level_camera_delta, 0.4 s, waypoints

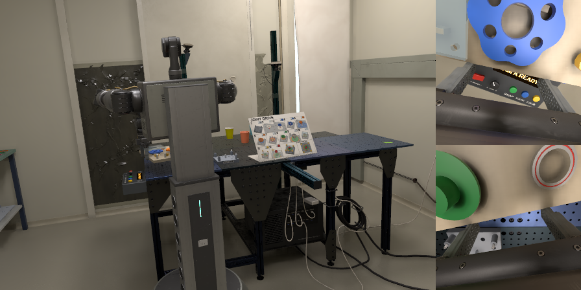R -154 479 2271, 2 100 0, -43 1 90, 101. L -488 479 2112, -2 100 -1, 43 0 -90, 102. Base. Camera 574, -1 20 98, 100 7 0

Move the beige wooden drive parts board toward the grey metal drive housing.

R492513492499501507501 L528513511504500495500 B500500500
